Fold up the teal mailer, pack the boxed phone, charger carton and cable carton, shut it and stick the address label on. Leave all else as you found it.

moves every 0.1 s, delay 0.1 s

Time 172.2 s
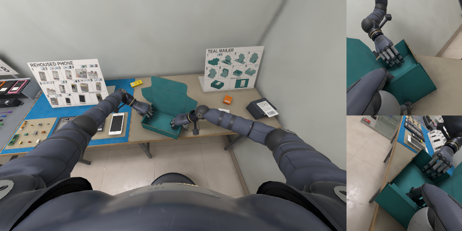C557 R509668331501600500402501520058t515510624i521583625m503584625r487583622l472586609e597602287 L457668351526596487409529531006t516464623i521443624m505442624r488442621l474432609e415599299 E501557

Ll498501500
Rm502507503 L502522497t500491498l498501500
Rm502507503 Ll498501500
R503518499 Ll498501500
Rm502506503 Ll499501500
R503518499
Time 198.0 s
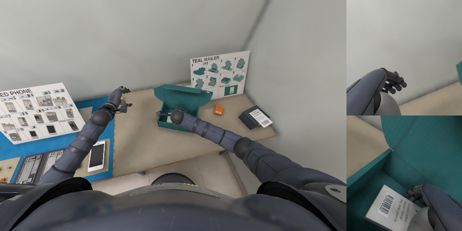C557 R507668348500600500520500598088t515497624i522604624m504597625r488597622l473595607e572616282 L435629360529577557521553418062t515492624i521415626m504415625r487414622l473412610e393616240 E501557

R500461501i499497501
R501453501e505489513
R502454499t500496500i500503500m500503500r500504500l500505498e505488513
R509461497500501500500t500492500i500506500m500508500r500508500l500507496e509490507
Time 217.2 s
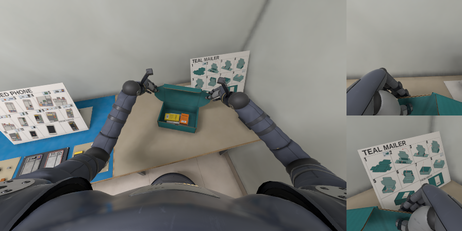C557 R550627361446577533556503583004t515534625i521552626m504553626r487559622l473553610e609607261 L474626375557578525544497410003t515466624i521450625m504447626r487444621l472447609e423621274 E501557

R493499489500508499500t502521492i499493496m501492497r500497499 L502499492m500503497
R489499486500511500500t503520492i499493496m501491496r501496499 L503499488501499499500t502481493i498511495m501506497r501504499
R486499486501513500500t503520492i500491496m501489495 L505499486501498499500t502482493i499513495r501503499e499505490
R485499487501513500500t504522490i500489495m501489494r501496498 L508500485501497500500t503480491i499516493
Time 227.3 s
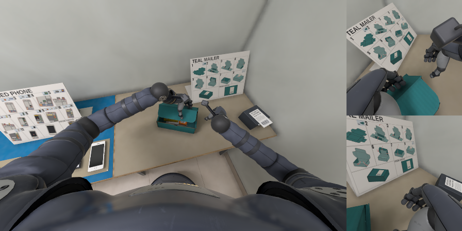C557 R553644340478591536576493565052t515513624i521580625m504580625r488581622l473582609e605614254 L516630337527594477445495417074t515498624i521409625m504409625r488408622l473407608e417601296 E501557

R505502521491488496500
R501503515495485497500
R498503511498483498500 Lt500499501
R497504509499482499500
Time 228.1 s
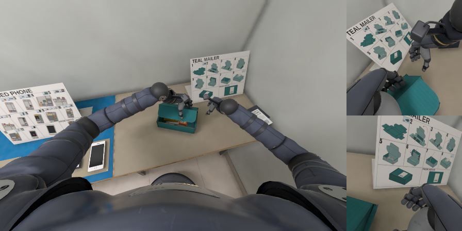C557 R554647353476597511538499593052t515513624i521580625m504580625r488581622l473582609e610605264 L517629337527594477445495417073t515497625i521409625m504409625r488408622l473407608e417600296 E501557

R496504508499482499500 Lt500500499
R496504508499481499500e506487510
R496504509500481499500
R496503509500482499500
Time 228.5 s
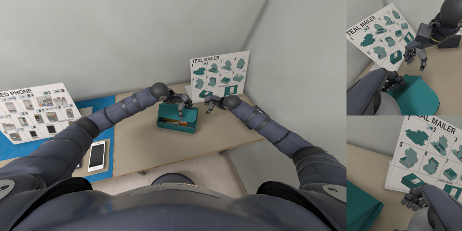C557 R552649357477597502506500600052t515513624i521580625m504580625r488581622l473582609e613600268 L517629337527594477445495417073t515497624i521409625m504409625r488408622l473407608e417600296 E501557

R496503508500482499500
R493505506500484499500
R488509503500488499500
R483514500500493499500
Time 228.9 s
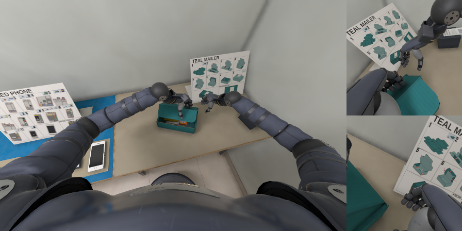C557 R550650360479598497483500599052t515513624i521580625m504580625r488581622l473582609e612597273 L517629337527594477445495417073t515497624i521409625m504409625r488408622l473407608e417600296 E501557

R479518497
R480517493
R483512489500500500500
R489506491
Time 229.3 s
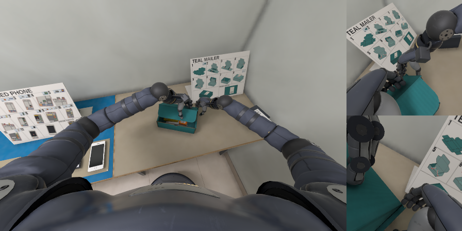C557 R542657358480598495477500597052t515513624i521580625m504580625r488581622l473582609e607601275 L517629337527593477445495417073t515497624i521409625m504409625r488408622l473407608e417600296 E501557

R496503495
hold
hold
hold
hold
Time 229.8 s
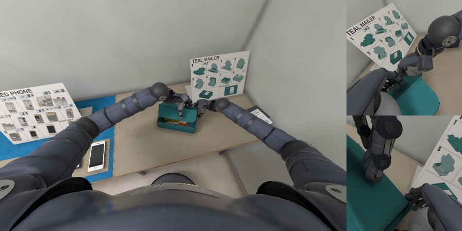C557 R539659356480598495477500597052t515513624i521580625m504580625r488581622l473582609e606602274 L517629337527594477445495417073t515497624i521409625m504409625r488408622l473407608e417600296 E501557

hold
R501499500
hold
Lt500500501
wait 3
L499499501
Li500501500m500501500r500501500
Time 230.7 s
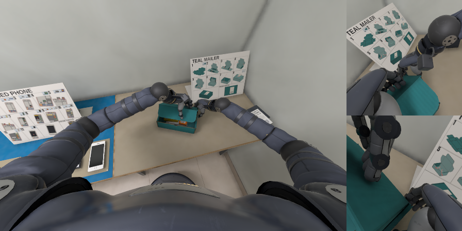C557 R539659356480598495477500597052t515513624i521580625m504580625r488581622l473582609e607602274 L517629337527593477445495417073t515497625i521409625m504409625r488408622l473407608e417600296 E501557

L499500501502499500500t500497500i500504500m500502500
L499502500504500499500t500488500i500508500m500504500r500502500l500502501
L499505499508500498500t501475499i500514500m500507500
L499507497512500498500t501471497i500515500m500509500r500507500l500507501
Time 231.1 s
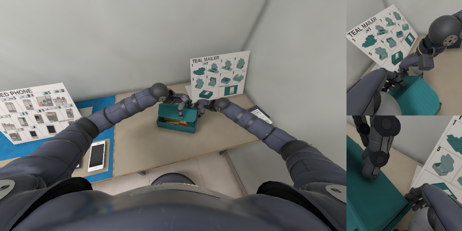C557 R539659356480598495477500597052t515513624i521580625m504580625r488581622l473582609e607602274 L516629337527594479445497416071t516497625i521412625m504410625r488409622l473407608e417601296 E501557

L499508495515500497500t500485499i500510500m500505500
L499509496516500496500t499493498i500510499m500506499r500506500l499501500
L498510495517500497500t499504500i500501500m500499500r500498500l500497500
L499511495518500497500t500503501m500499500r500498500l500499500
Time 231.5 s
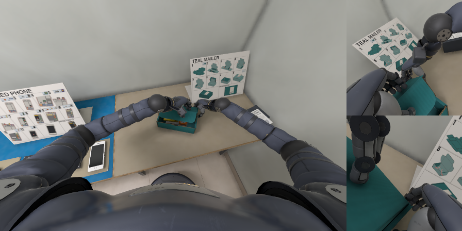C557 R539659356480598495477500597052t515513624i521580625m504580625r488581622l473582609e607602274 L516632337532595499446518418041t517476624i521420626m504419625r488416622l473414609e413606289 E501557

L499511496518500496500t499504501i500498500m500497500r500497500l501500500
L499511497518500496500t499501501i500499500m500500501r500499500l500501500
L499511499518500496500m500501500r500501500
L500510500518500497500t497500499m500504500r500504500l500504500e500517471
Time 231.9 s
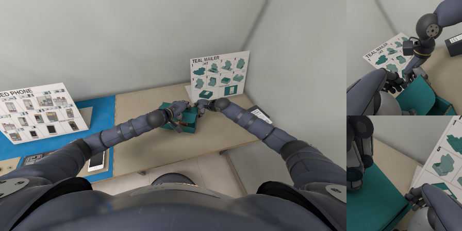C557 R539659356480598495477500597052t515513624i521580625m504580625r488581622l473582609e607602274 L516635336536591522447539425046t518480625i521419626m504417625r488414622l473412609e410614278 E501557

L500510500517500497500m500505500r500505500l500505500e503517470
L500510499516500497500m500505500r500508500l500508500e506518467
L500511497512500498500t498502500m500505500r500505500l500504500
L499513496507500498500t499496500i500503500m500501500r500506500l500505500
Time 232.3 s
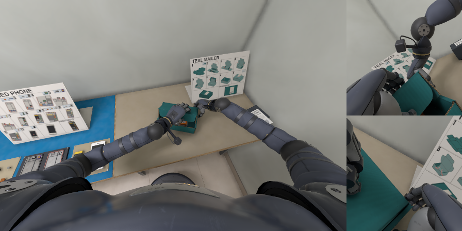C557 R539659356480598495477500597052t515513624i521580625m504580625r488581622l473582609e607602274 L516639336541579546450562439045t517480624i521418626m504422625r488419622l473418609e411621265 E501557

L499513496503500499500t499494500i500504500
L499512496t499493499i500504500r500504500l500503500
L499509496497499501500i500505500m500502500
L499507496493499501500t500496500i500504500m500502500r500501500
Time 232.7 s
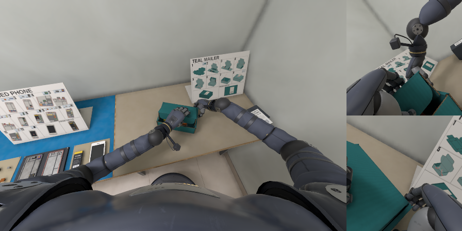C557 R539659356480598495477500597052t515513624i521580625m504580625r488581622l473582609e607602274 L516642334542575551451566444044t516480625i521418626m504422625r488424622l473423609e413625256 E501557

L499505496491499502500t499500500i500501500m500501500r500499500
L499504496490498502500t500502500i500499500m500499500r500498500l500499500
L499502496490498502500t500502500i500498500m500499500r500496500l500497500
L499502496490499502500m500501500r500498500l500498500
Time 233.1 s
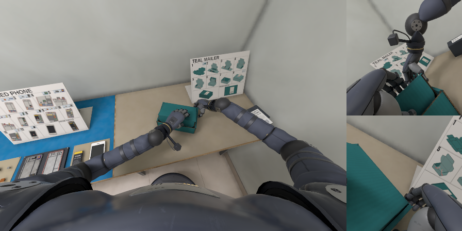C557 R539659356480598495477500597052t515513624i521580625m504580625r488581622l473582609e607602274 L515645332540581543451558435047t517481625i521418626m504420626r488425622l473423609e412623259 E501557

L499503496490499502500t499501500i500499500m500501500r500498500l500497500
L499505495491499502500t499509500i500494500m500497499r500492500l500492500
L499509495492499503500m500497499
L500513495493500504500t499507500i500496500m500498499
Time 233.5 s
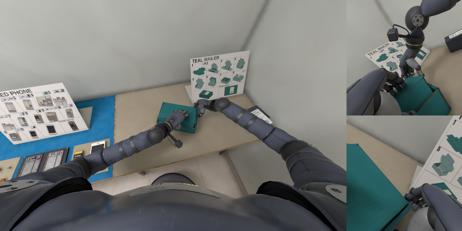C557 R539659356480598495477500597052t515513624i521580625m504580625r488581622l473582609e607602274 L514646329537588532451547427053t516484625i521414626m504416626r488420622l473418610e411621264 E501557

L500516496495500503500i500501500e501498506
L500516498496500502500i500504500e501499503
L500513499i500505500m501503500e502500501
L500509499498500501500e502500500
